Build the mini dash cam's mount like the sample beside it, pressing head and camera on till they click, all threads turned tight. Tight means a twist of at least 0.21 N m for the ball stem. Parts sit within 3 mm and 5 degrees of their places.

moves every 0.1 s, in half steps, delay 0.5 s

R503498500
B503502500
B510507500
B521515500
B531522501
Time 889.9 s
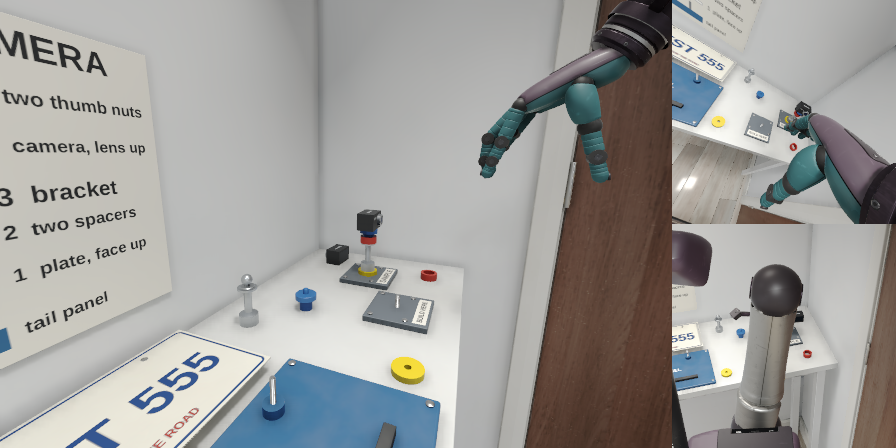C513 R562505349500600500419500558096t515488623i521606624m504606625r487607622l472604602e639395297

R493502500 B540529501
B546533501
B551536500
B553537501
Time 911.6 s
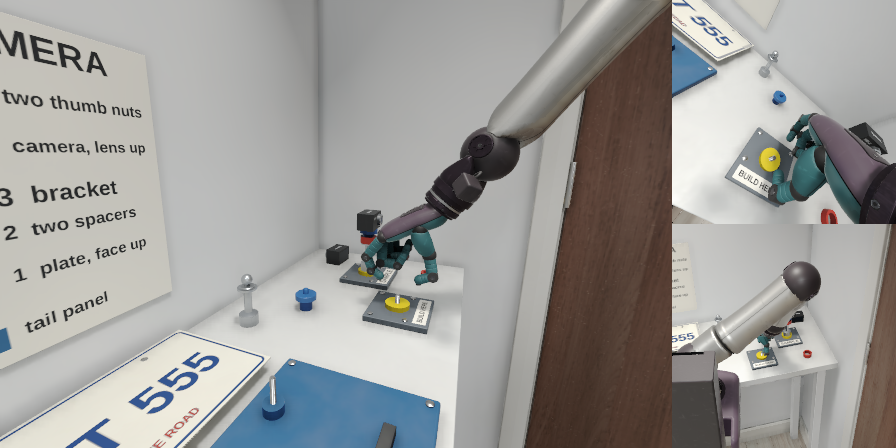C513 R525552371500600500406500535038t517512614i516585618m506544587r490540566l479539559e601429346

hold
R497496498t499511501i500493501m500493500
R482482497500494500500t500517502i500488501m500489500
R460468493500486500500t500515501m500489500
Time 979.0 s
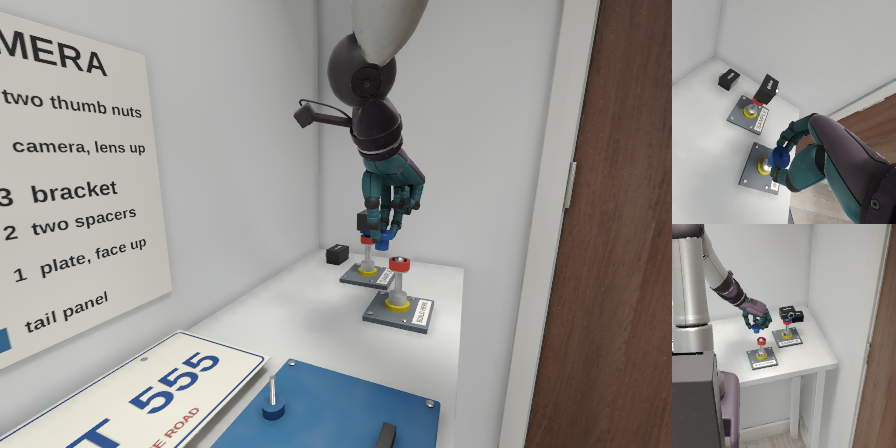C513 R521529371500600500556500583029t515524624i524568625m506568625r490541557l479541551e538405305

R503500500
hold
R503504500
R503508500
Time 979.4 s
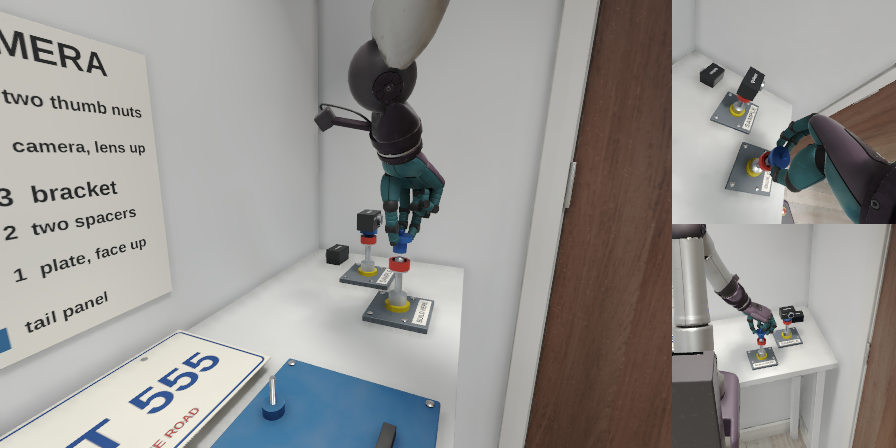C513 R525531371499600500558500581029t515524624i524568625m506568625r490543556l478542551e538406305

R503510500
R503512500
R503512500
R503512500
R502510501
R502510501
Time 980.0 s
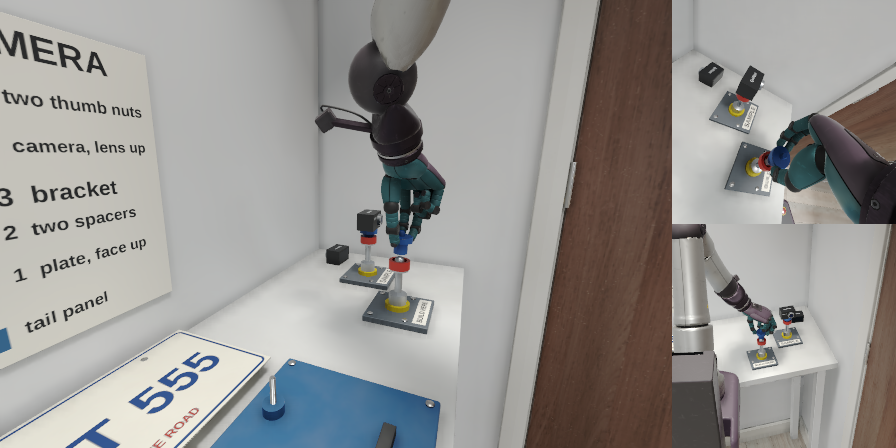C513 R525532371500600500559500581029t515524624i524568625m506568625r490543556l478542551e537406306

R503510500
R503512500
hold
hold
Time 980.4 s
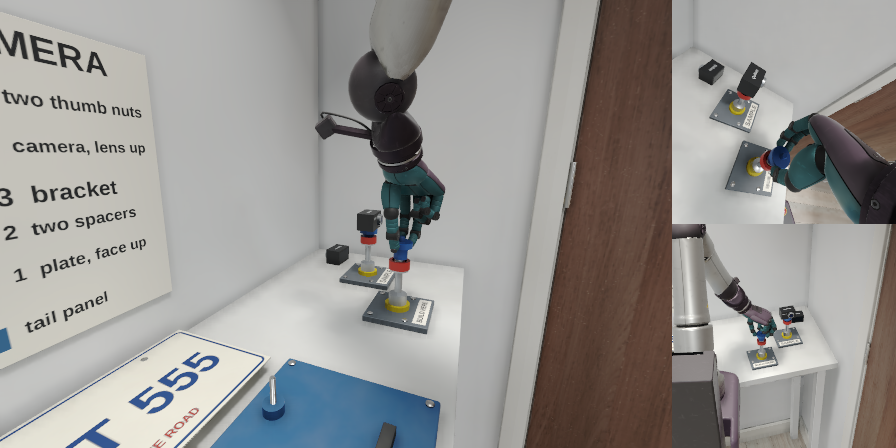C513 R525534371500600500559500581029t515524624i524568625m506568625r490543556l478542551e535407306

hold
R503500500
hold
hold
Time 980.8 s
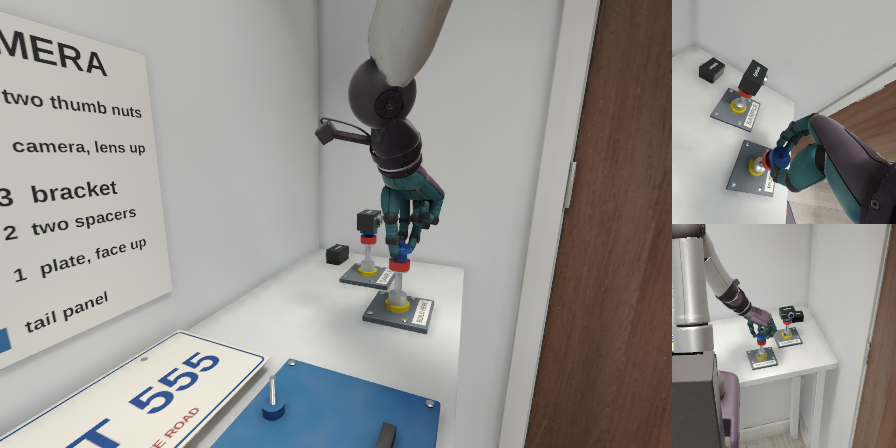C513 R525536371500600500559500581029t515524624i524567625m506568625r490543556l478542551e534408307

R503500500
hold
hold
Rt501510498i499496499m500495498
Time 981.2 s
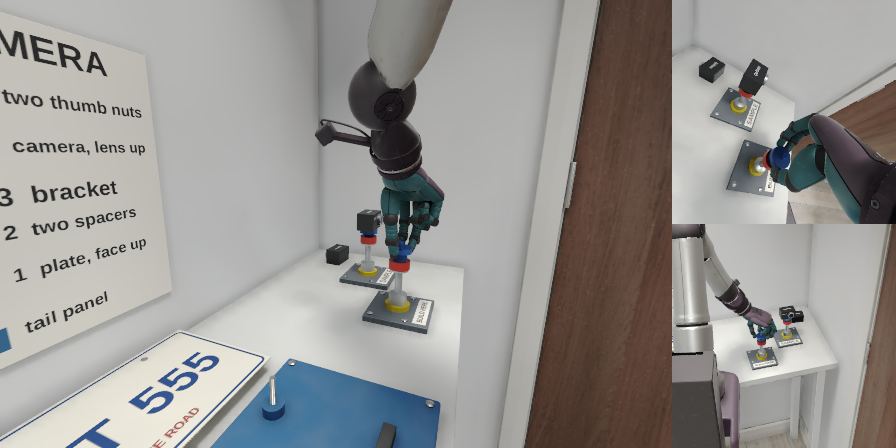C513 R525536371500600500559500581029t515524624i524567625m506568625r490543556l478542551e534408307

Rt500502500i500499500m500499500
Rt500498500i500502500m500502500
R500500500501500498500t500497500i500504500m500504500
R492504504506500495500t500494500i500507500m500508500r500499501l500500501
R482506511512500491500t500493500i500508500m500509500r500498504l501498503
R472512514517500488500t500495500r500499503l501497504
R469518515518500486500i500504501r500499506l500499504
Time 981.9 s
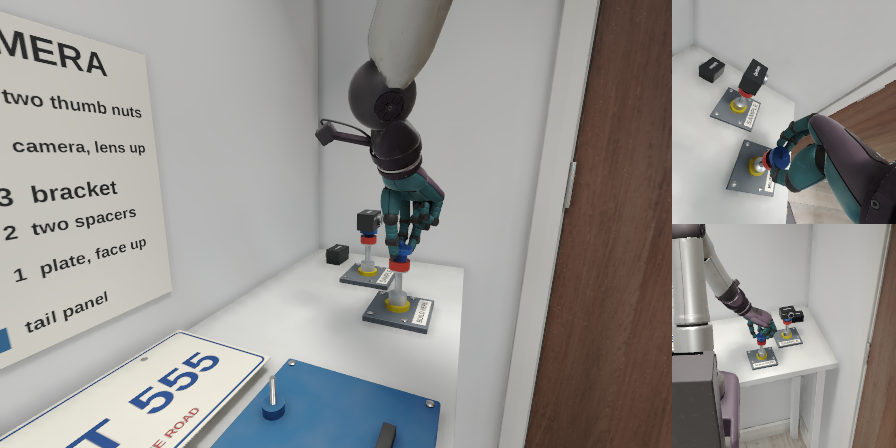C513 R525536371500600500559500581032t515522625i524568625m506569625r490543556l478542551e534408307

R476520512516500489500l500499503
R484516508510498493500i500501500
R495512504r500500502l501500502
R499510502503500500500r500500502
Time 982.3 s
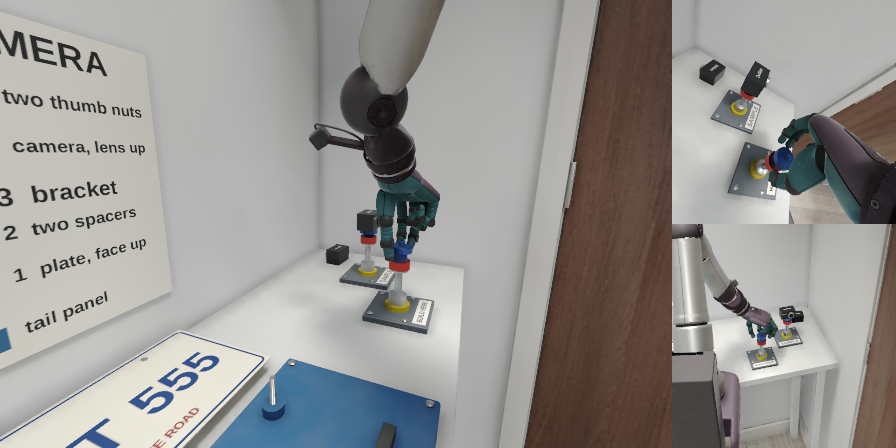C513 R522537373504600505559493581047t515515625i524577625m506578625r490541559l479540554e529411306

R502512501r500500502l500500502
R502514501
R503516500r500499501
R501520498l501500501
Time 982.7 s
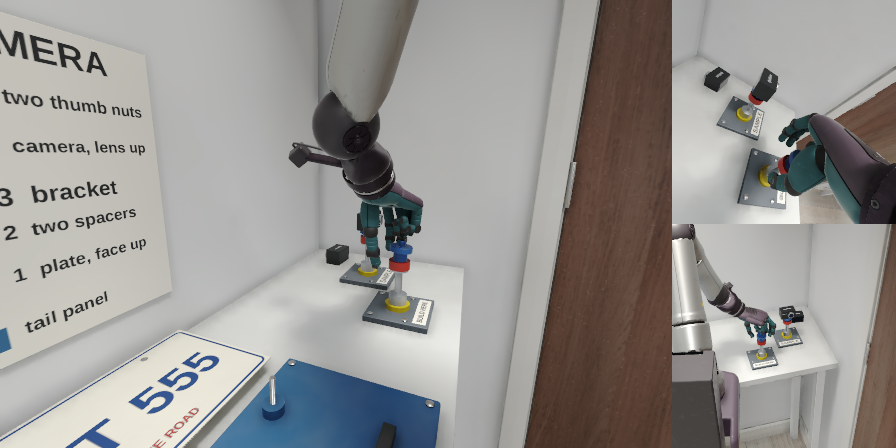C513 R519540374509599512558485580049t515515624i524579625m506579625r490541563l478539557e521416305

R501522498r500499502
R501526498r500500503
R502530497
R502532497r500500504
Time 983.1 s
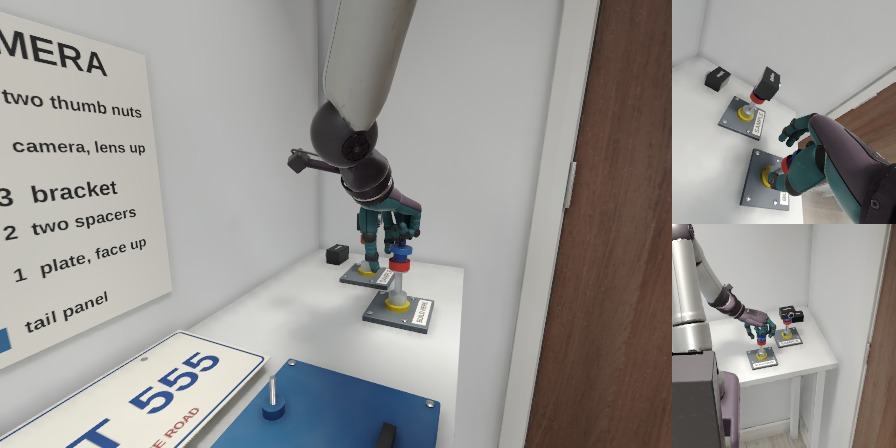C513 R519541375509599513558484580049t515515624i524579625m506579625r490541564l478539559e520418306

R502526497
R502522497r500500505
R502508497
R502490497r500500506
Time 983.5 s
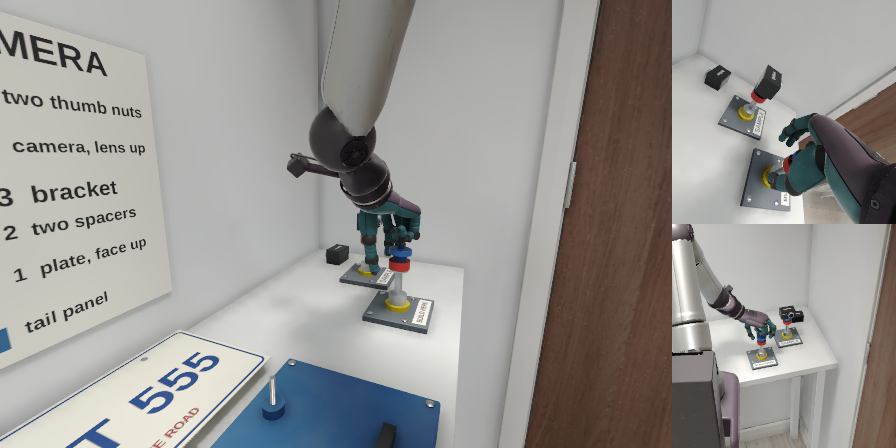C513 R519543375510599513558484580049t515515624i524579625m506579625r490540563l479539559e518419306

R504472498
R506460499r500500505
R514464495496500505500r500499500
R520478490491500508500r500500498
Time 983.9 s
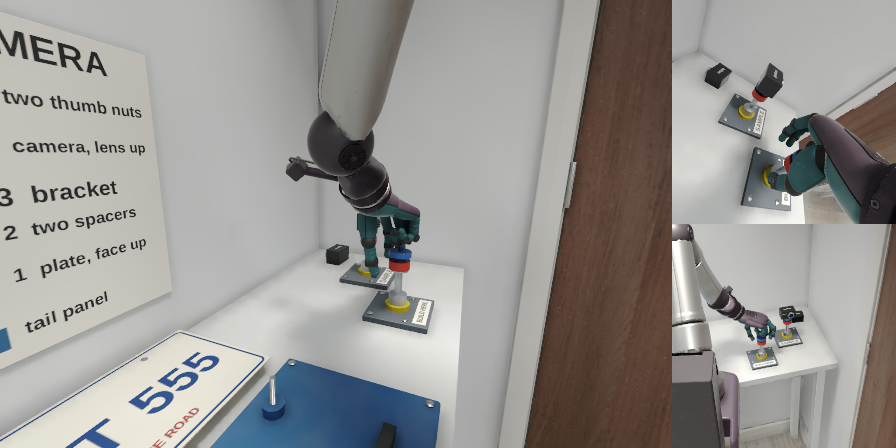C513 R519543375511599512557483580049t515515624i524579625m506579625r490541564l479539560e518420307

R527492487486500512500r500500498
R531496485482500514500r500500498
R528498486483500512500
R523498490488500509500
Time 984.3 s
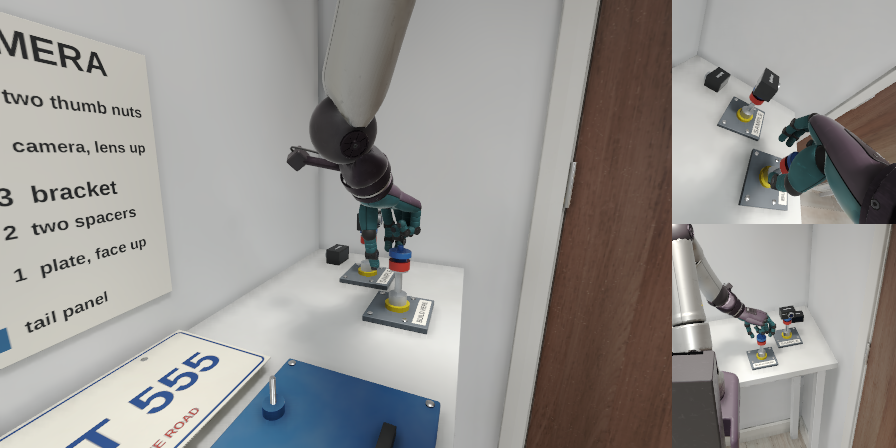C513 R519538374509599512558485580049t515515624i524579625m506579625r490540569l479539560e522415305

R513500492494500505500
hold
hold
hold
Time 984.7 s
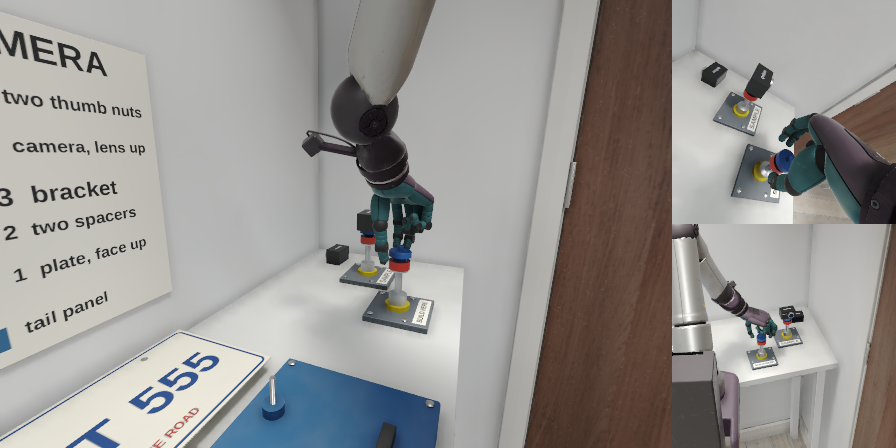C513 R523537372502600503558496581049t515515624i524579625m506579625r490540567l479539560e529411306

hold
hold
Rt500505500i500495500m500495500
hold
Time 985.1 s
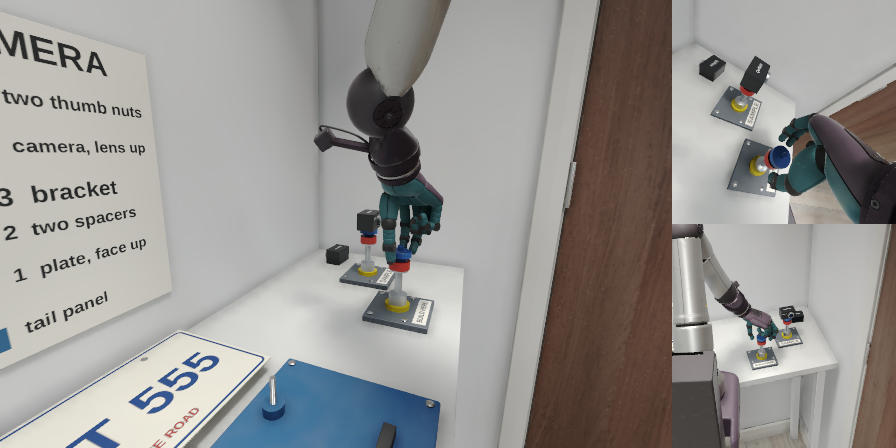C513 R525537371500600500559500581049t515515624i524579625m506579625r490540567l479539560e531410307

Rt500505500i500495500m500495500
Rt500505500i500495500m500495500
Rt500504500i500495500m500495500
Rt500504500i500496500m500495500
Rt500505500i500496500m500495500
Rt500500499i500495500m501500500
R503498500t500504499i500499500m500498499
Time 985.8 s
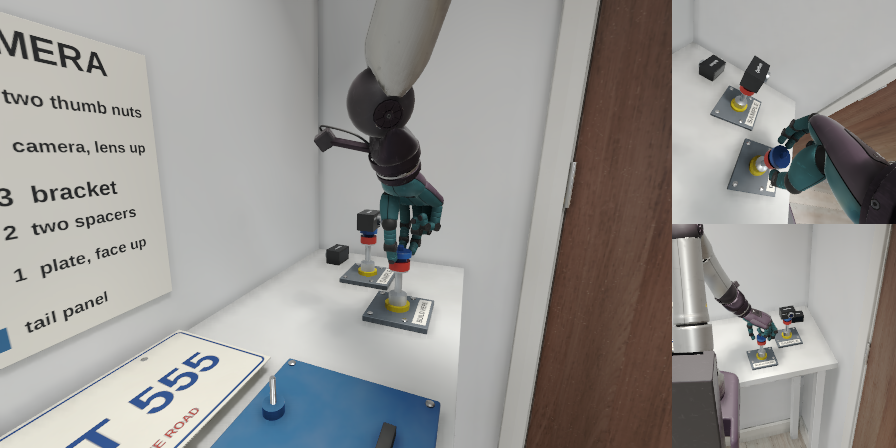C513 R525537371500600500559500581039t515520625i524573625m506573625r490540567l479539560e531410307

R503496500t501510498i499497499m500496498r500500498l500500498
Rt501516497i499495498m500493498r500500497
Ri499494498r500500497l501500497
Ri499493499m500493498r500500497
Rr500500497l501501498
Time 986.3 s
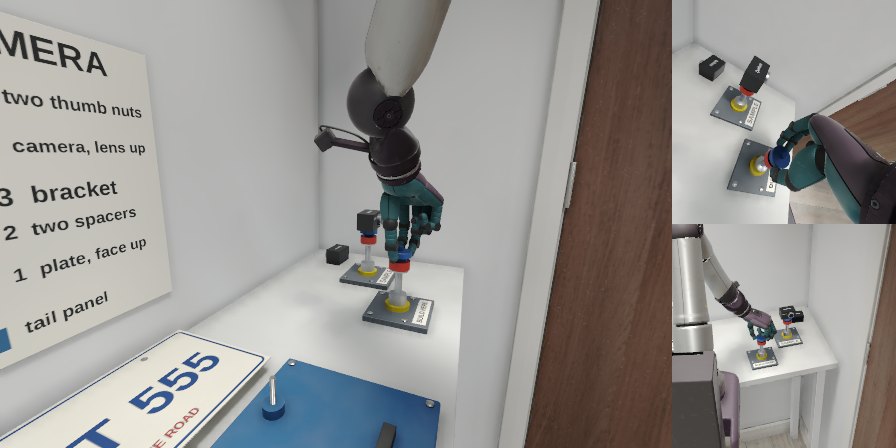C513 R525537371500600500559499581031t515522624i524568626m506569625r490540567l479539560e531410307

Rr500500497l500500498
Rt501515496i499493498r500500497l500500498
hold
Rr500501497l500501498
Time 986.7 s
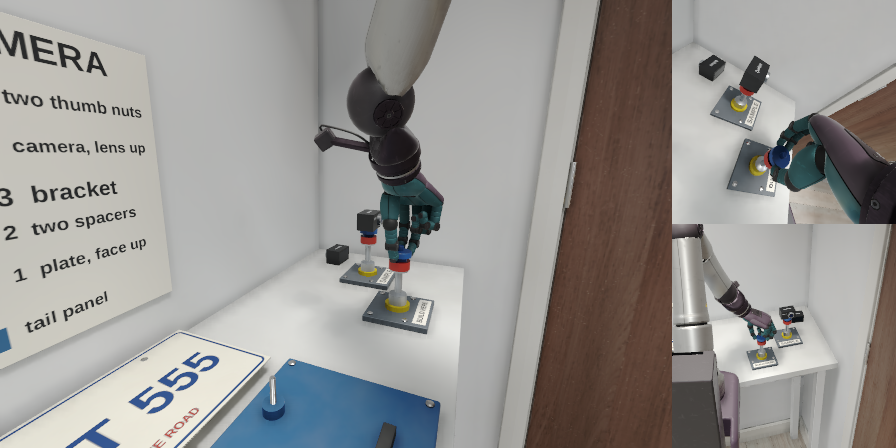C513 R525537371500600500559500581029t515524624i524568625m506568625r490540563l479539557e531410307

Rt500508499i500497499m500496499r500500499l500500499
R503500500t500500501i500500501m500499500r500500501l500500501
Rt500498500i500502500m500502500
Rt500496500i500504500m500504500
Rt500491499i500511499m500511499r500500502l500500501
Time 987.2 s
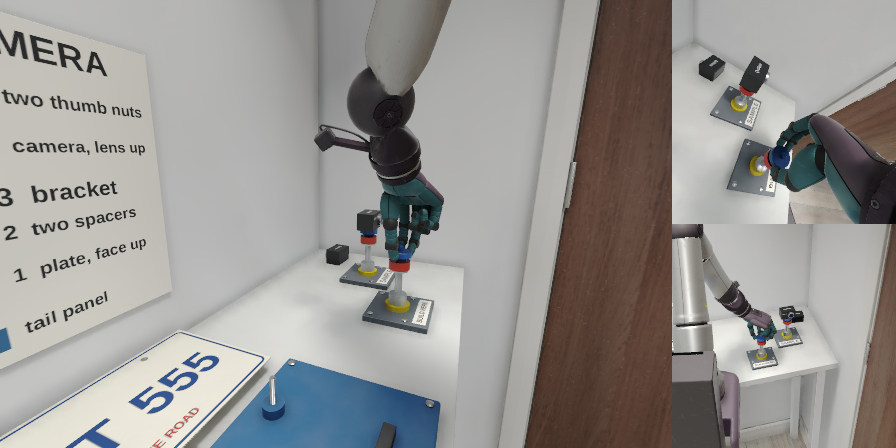C513 R525537371500600500559500581029t515524624i524568625m506568625r490540559l479540553e531410307

Rt500481499i500519500m500519500l500500502
Rt500486500i500515500m500515500r500500502l500500503
Rt500492500r500500502
Rr500500502
R501482498r500500502l500500501e519490502
R502462501r500500502l500500501
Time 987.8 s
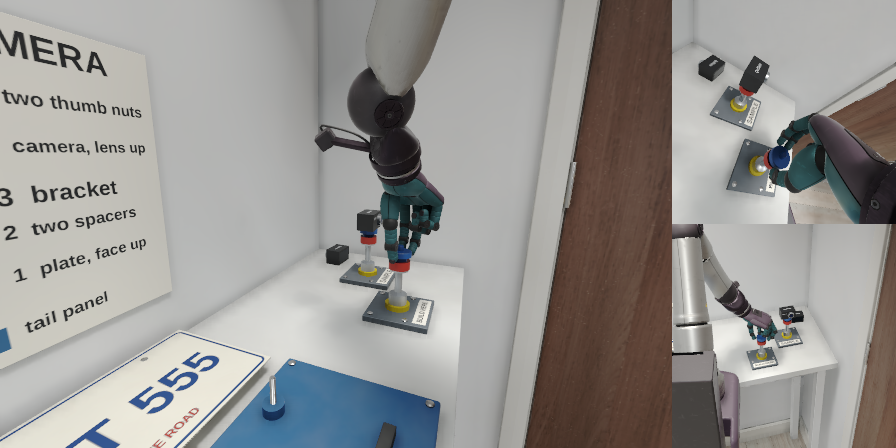C513 R525537371500600500559499581046t515516625i524577625m507577625r490540561l478540555e531410307

R499444512
R493438527500498503500r500501502l501499502
R481438558502494504500
R469440589504492508500
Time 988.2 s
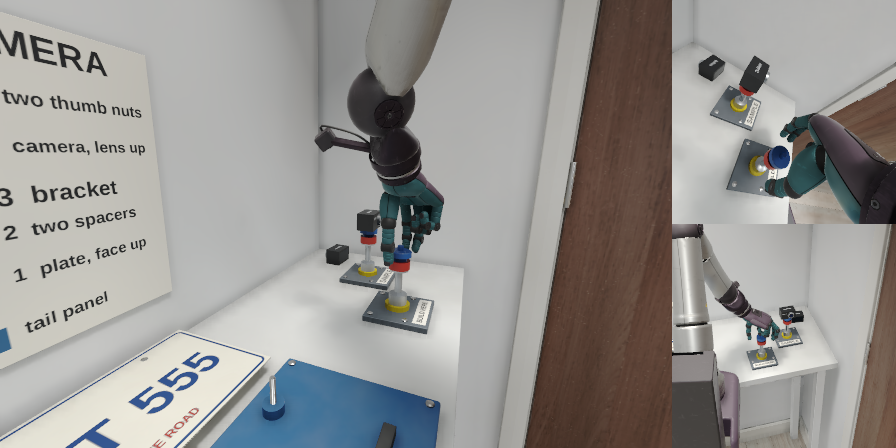C513 R525537371500600500559499581069t515504625i524589626m507588625r490539564l478540558e532409307

R460448617507492510500
R454460633509492514500
R452474639511492516500
R451490643511490516500
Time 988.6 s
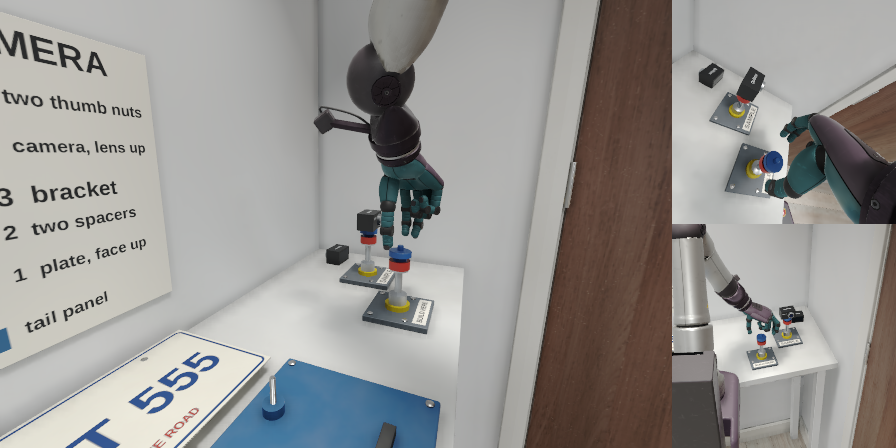C513 R524529373500600501558500581069t515504625i524589626m507588625r490540566l479539559e539405306

R452510641511492516500e484556585
R452530639508492513500
R453556630506492509500
R457580615504492505500
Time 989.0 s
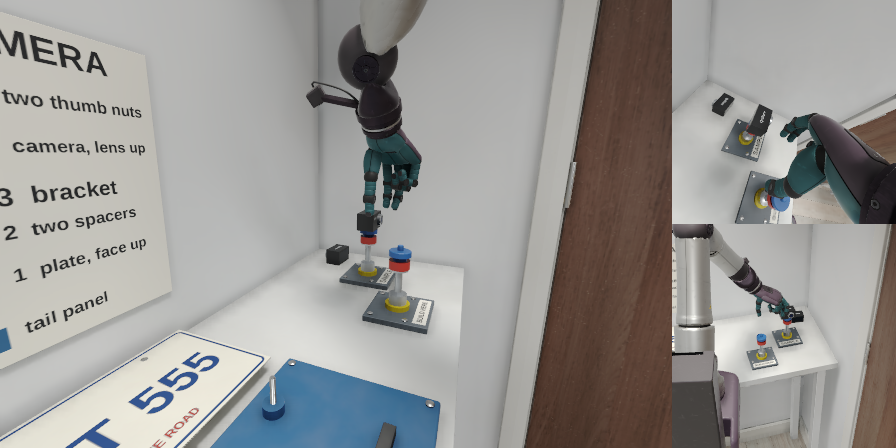C513 R516521393493600504554500584069t515504625i524589626m507588625r490540566l479539560e539408313

R465602591502492504500
R474614568
R485606541502496501500
R492588521
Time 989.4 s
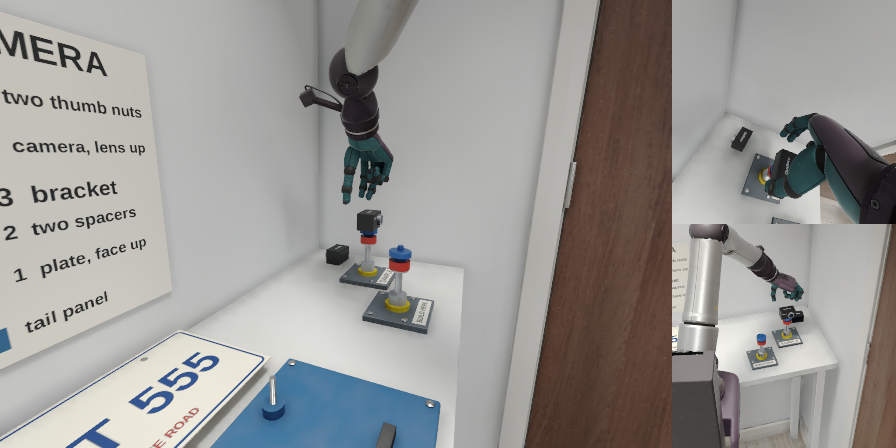C513 R507523417485599508550500587069t515504625i524589626m507589625r490540566l479539560e536419328

R496562509
R499542502
R500524500
hold
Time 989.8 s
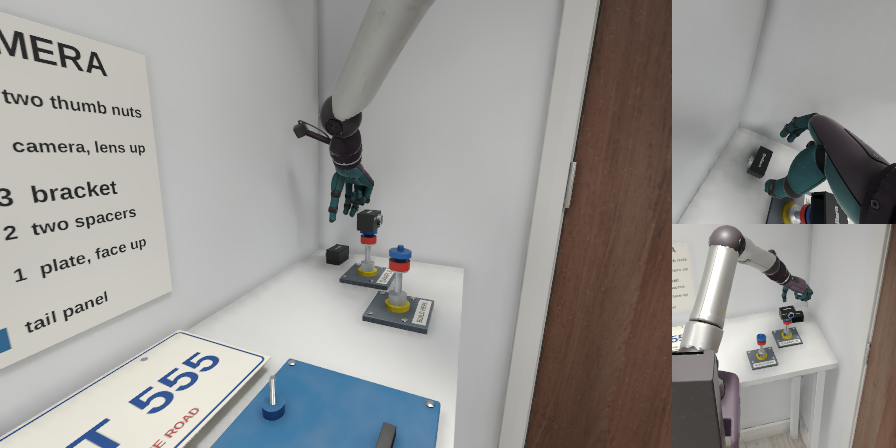C513 R502539432483598508547501589069t515504625i524589626m507589625r490540566l479539560e531435341

hold
hold
hold
hold
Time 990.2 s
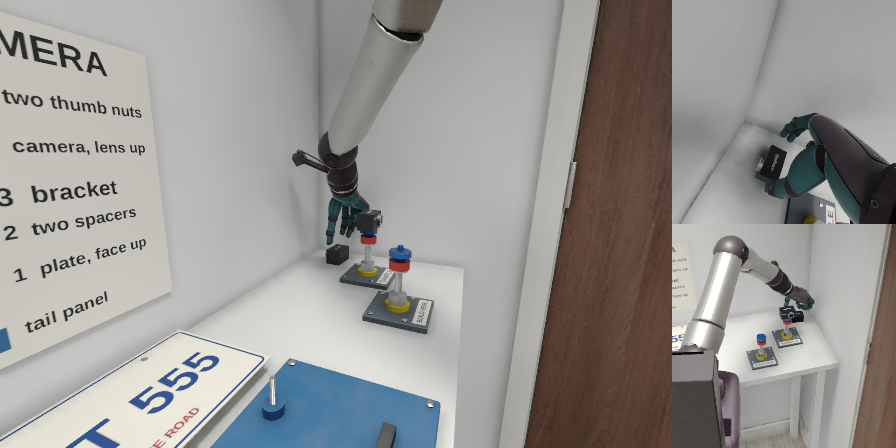C513 R501550434484598508546500589069t515504625i524589626m507589625r490540566l479539560e528442343

hold
R501498496
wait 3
R501512498500502500500
R502524497502504501500e494518508
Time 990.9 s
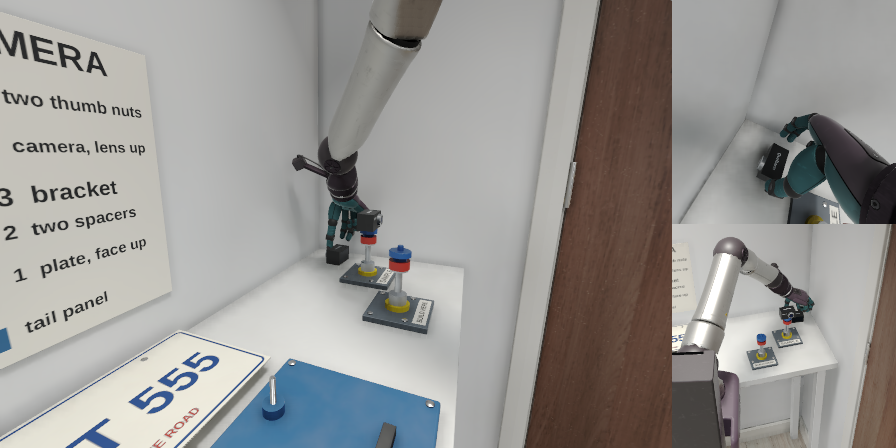C513 R501551434483598509546500589069t515504625i524589626m507589625r490540566l479539560e527442343

R501536496e491526508
R500534497e491526508
R501524498e494520505
R501512498500500500500e495512504
Re499506502
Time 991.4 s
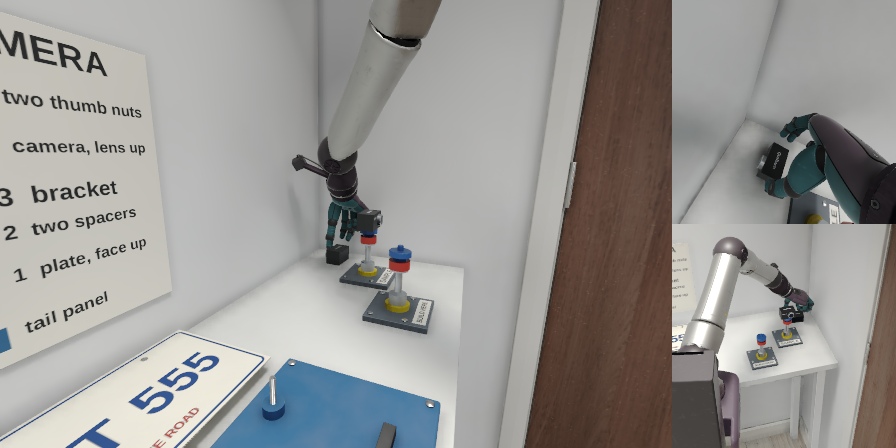C513 R501552434484598509546500589069t515504625i524589626m507589625r490540566l479539560e527443343

hold
hold
Rt500505500i500496500m500495500
hold
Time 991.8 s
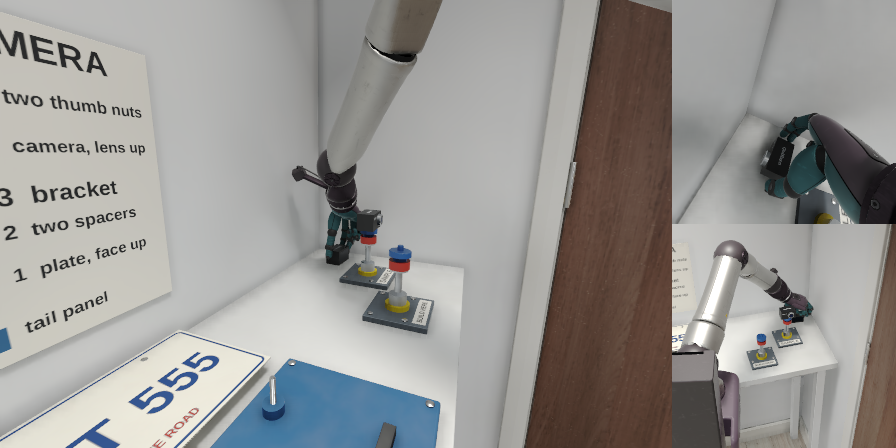C513 R501557434483598509547500588069t515504625i524589626m507589625r490540566l479539560e526447344

Ri500495500m500495500
Rt500504500i500495500m500495500
Rt500504500i500495500m500495500
Rt500504500i500495500m500495500
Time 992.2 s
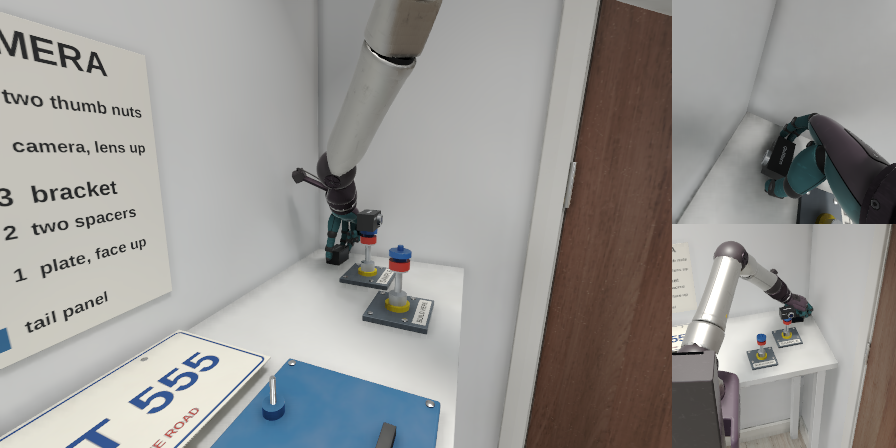C513 R500557434483598509547500588069t515504625i524589626m507589625r490540566l479539560e526447344

Rt500499500i500495500m500499500
Rt499500500i500499500
Rt501517498i499493499m500492498r500500498l500500498
Rt502534493i498486498m499485496r500500497l500500497
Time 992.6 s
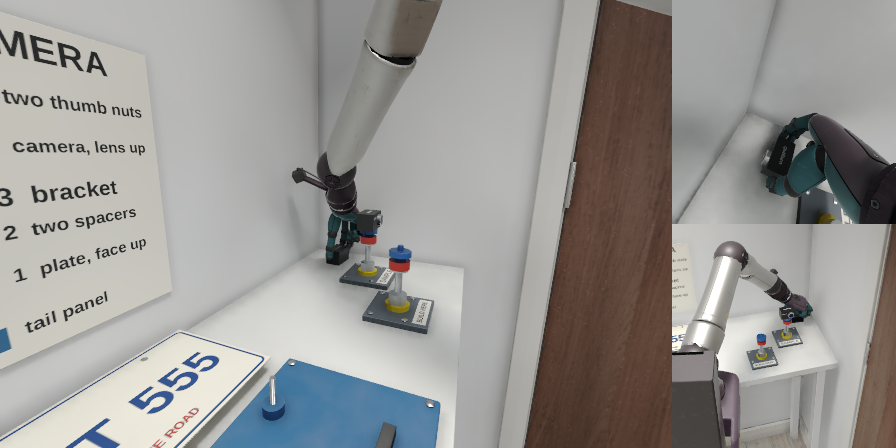C513 R501557434483598509547500588056t515510625i524582626m506581625r490540566l479539560e526447344

Rt504544487i498480495m499479493
Rt504542488i498479496r500500497l501500497
R501486498500498500500t504543487i498477495m500477493r499500497
R501468498500496500500t504543486l501501498
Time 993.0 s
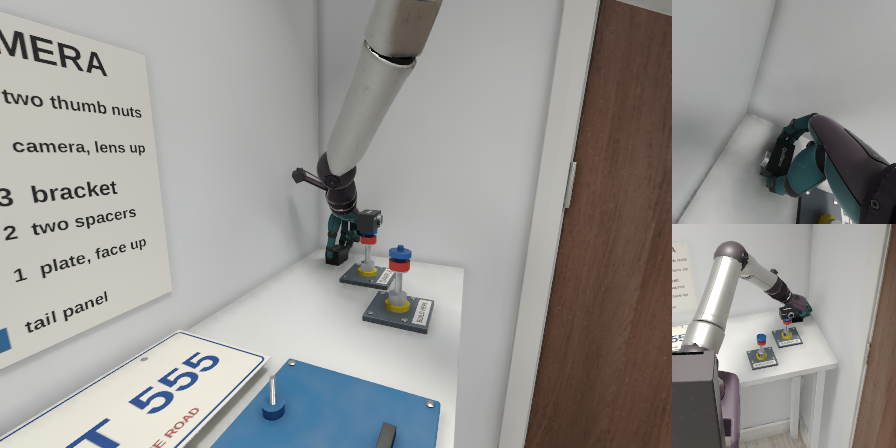C513 R501557434483598509547500588052t515511624i524579626m507579625r491540566l479539560e526447344

R502438497500488500500r500500497l500500498
R505410494500476500500
R509384484500460500500r500501497l500500498
R512364474500440500500
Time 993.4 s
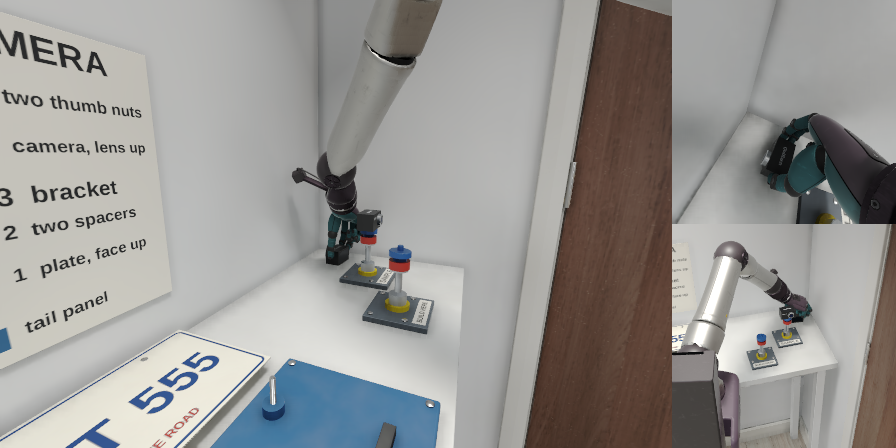C513 R500557434483598509547500588050t515513624i523578625m506578625r490540562l479539556e526447344

R517366463499428502500
R519380457499422502500r500501498l500501499
R520402453500420500500
R521418451500422500500
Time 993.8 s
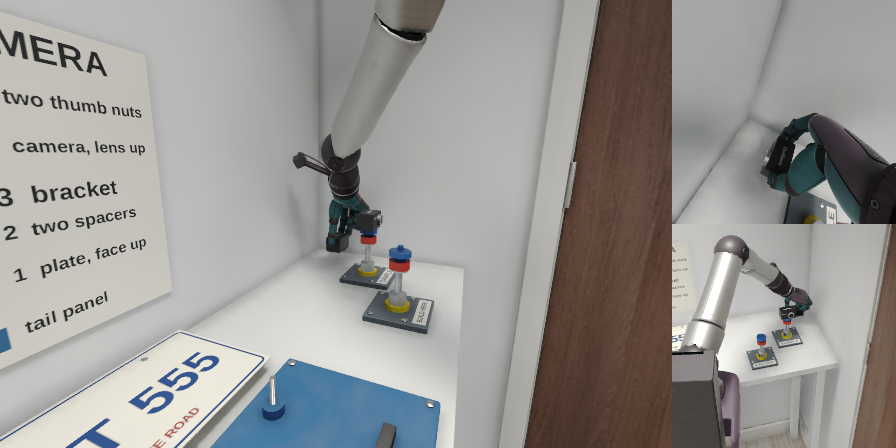C513 R501545433482598507536500593049t515514624i523578625m507578625r490540559l479539553e532436342

R521434448502424501500r499501499l500501499e688502522
R522444447500424503500e687528527
R525454444500422503500e681554528
R527460437499418502500
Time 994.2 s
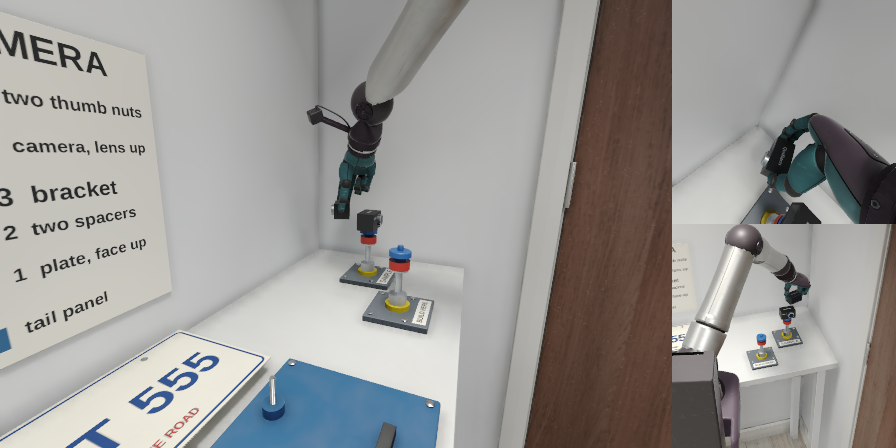C513 R504525426481598498495501600049t515514624i523578625m507578625r490542557l478540552e557420341

R527468433499412502500
R529476427498408503500
R530486423498404503500
R530494420498402503500
